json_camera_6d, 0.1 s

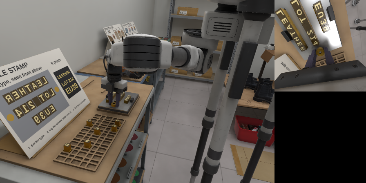R -109 56 936, -6 91 42, 90 23 -37, 27. Base. Camera 502, 6 -91 -42
{"arm": {"position": [-0.109, 0.056, 0.936], "rotation": [0.436, -0.352, 0.829, 0.898, 0.233, -0.373], "gripper": 0.027}, "base": [0.000, 0.000, 0.000]}

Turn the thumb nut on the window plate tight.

{"arm": {"position": [-0.110, 0.056, 0.936], "rotation": [0.804, -0.203, 0.559, 0.592, 0.370, -0.716], "gripper": 0.015}, "base": [0.000, 0.000, 0.000]}
